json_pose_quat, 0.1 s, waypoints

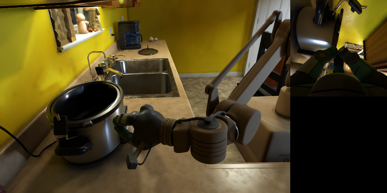R 392 -731 180, -45 -89 -9, -34 8 94, 0, tips 0 -13 120, 8 5 119, -8 5 119. Camera 794 -643 446, -90 -5 -43, -3 100 -5
{"arm": {"position": [0.392, -0.731, 0.180], "rotation": [0.672, 0.678, -0.294, -0.043], "gripper": 0.000, "thumb": [0.000, -0.013, 0.120], "index": [0.008, 0.005, 0.119], "middle": [-0.008, 0.005, 0.119]}}

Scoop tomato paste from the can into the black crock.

{"arm": {"position": [0.387, -0.731, 0.195], "rotation": [0.670, 0.666, -0.326, -0.006], "thumb": [0.000, 0.001, 0.110], "index": [-0.004, -0.003, 0.109], "middle": [0.004, -0.002, 0.109]}}
